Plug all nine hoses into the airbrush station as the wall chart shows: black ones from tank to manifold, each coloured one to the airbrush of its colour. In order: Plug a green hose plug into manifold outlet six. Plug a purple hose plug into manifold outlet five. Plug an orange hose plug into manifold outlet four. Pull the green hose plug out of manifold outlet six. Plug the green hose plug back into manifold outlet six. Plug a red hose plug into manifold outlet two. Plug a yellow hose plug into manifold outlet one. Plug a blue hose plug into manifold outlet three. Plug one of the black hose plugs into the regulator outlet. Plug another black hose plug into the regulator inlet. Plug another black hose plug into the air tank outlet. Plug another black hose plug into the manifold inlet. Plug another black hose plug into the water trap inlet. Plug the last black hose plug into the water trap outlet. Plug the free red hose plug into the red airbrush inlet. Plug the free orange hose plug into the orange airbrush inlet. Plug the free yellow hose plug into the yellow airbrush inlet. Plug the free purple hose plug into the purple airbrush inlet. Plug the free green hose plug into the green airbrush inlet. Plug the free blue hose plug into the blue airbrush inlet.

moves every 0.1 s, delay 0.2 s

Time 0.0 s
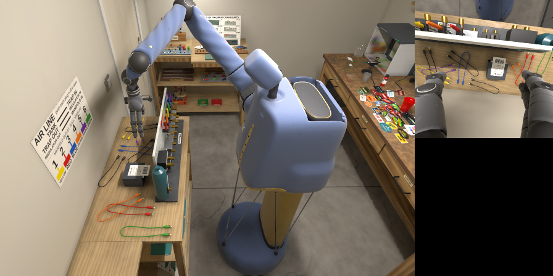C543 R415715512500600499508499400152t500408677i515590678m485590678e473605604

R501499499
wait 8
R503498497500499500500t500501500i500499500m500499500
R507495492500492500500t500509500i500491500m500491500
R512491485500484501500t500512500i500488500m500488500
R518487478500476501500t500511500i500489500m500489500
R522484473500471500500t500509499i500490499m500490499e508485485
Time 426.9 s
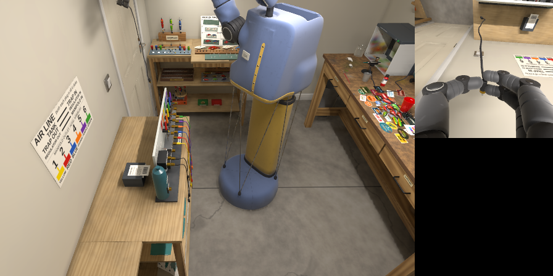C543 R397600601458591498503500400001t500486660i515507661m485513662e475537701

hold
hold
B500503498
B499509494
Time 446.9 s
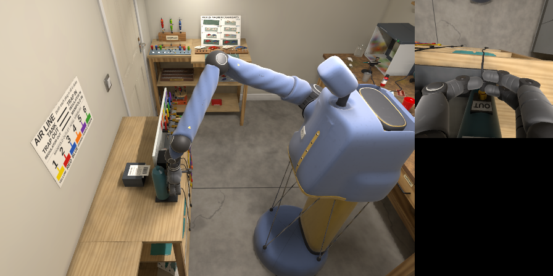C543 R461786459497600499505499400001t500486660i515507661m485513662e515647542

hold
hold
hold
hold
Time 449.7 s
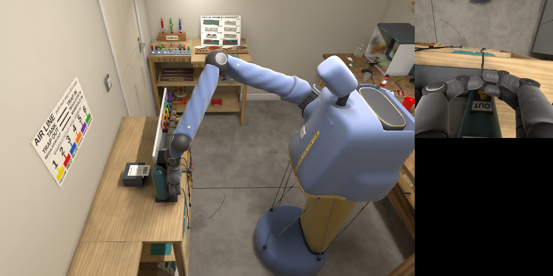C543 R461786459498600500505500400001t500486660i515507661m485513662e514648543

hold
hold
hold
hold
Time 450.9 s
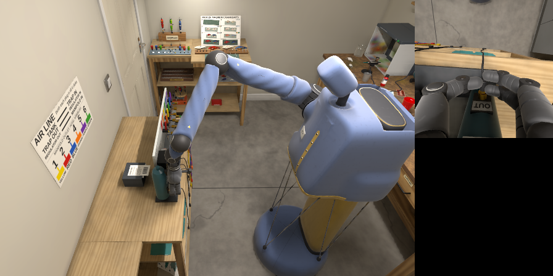C543 R461786459498600500505500400001t500486660i515507661m485513662e514648543

hold
hold
hold
hold
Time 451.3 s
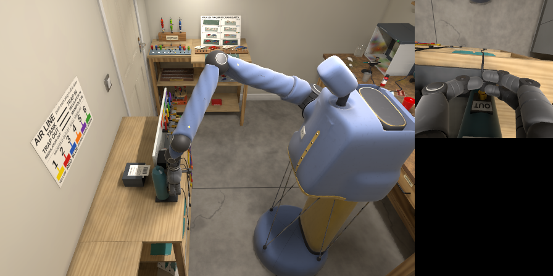C543 R461786459498600500505500400001t500486660i515507661m485513662e514648543

hold
hold
hold
hold
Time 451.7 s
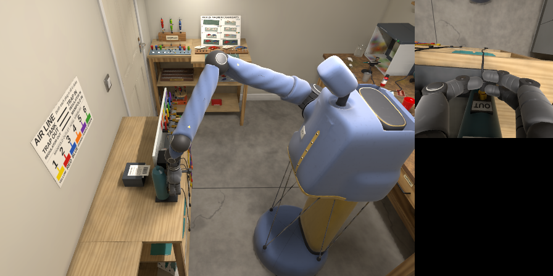C543 R461786459498600500505500400001t500486660i515507661m485513662e514648543

hold
hold
hold
hold
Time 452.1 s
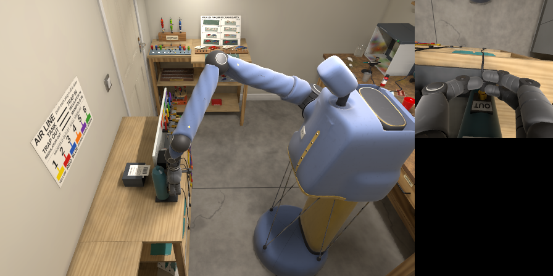C543 R461786459498600500505500400001t500486660i515507661m485513662e514648543

hold
hold
hold
hold
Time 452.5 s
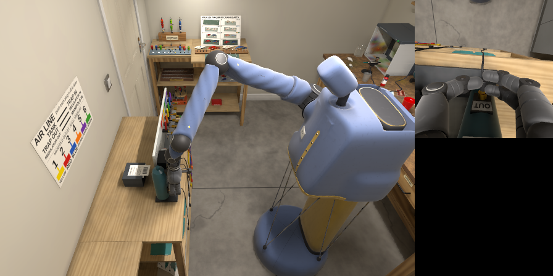C543 R461786459498600500505500400001t500486660i515507661m485513662e514648543

hold
hold
hold
hold
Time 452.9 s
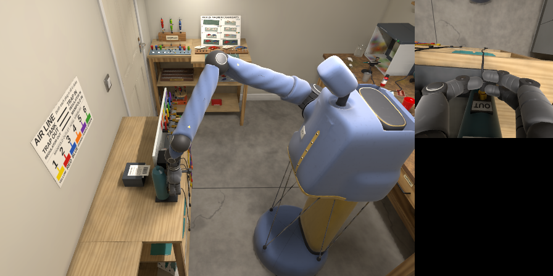C543 R461786459498600500505500400001t500486660i515507661m485513662e514648543

hold
hold
hold
hold
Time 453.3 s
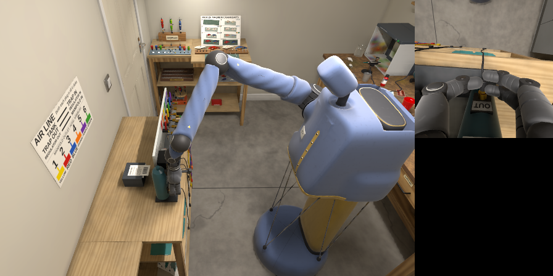C543 R461786459498600500505500400001t500486660i515507661m485513662e514648543

hold
hold
hold
hold
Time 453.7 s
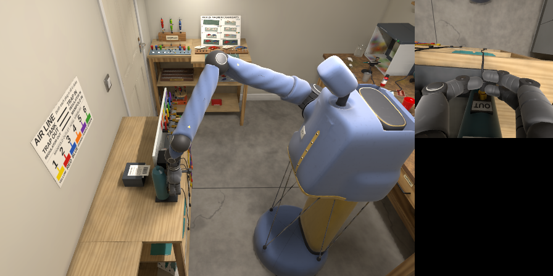C543 R461786459498600500505500400001t500486660i515507661m485513662e514648543

hold
hold
hold
hold
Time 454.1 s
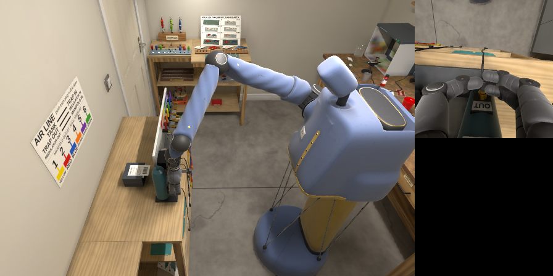C543 R461786459498600500505500400001t500486660i515507661m485513662e514648543

hold
hold
hold
hold
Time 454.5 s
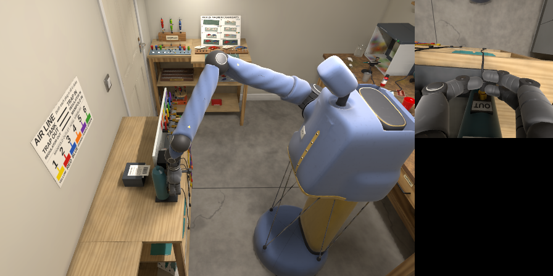C543 R461786459498600500505500400001t500486660i515507661m485513662e514648543

hold
hold
hold
hold
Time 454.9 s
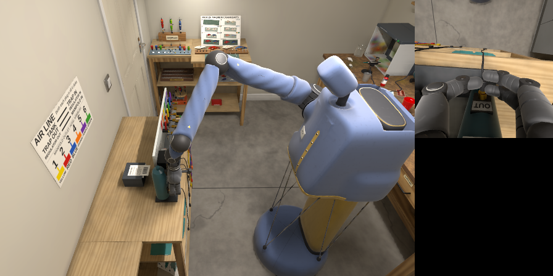C543 R461786459498600500505500400001t500486660i515507661m485513662e514648543

hold
hold
hold
hold
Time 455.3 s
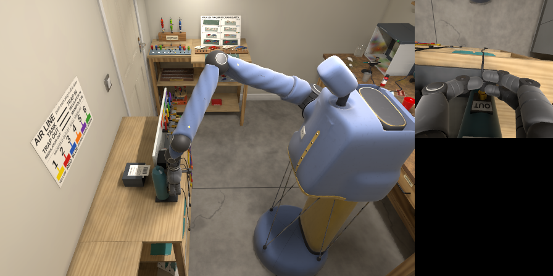C543 R461786459498600500505500400001t500486660i515507661m485513662e514648543

hold
hold
hold
hold
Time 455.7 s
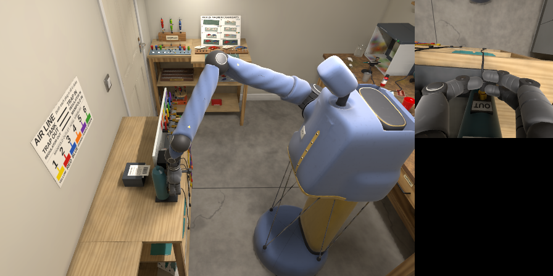C543 R461786459498600500505500400001t500486660i515507661m485513662e514648543

hold
hold
hold
hold
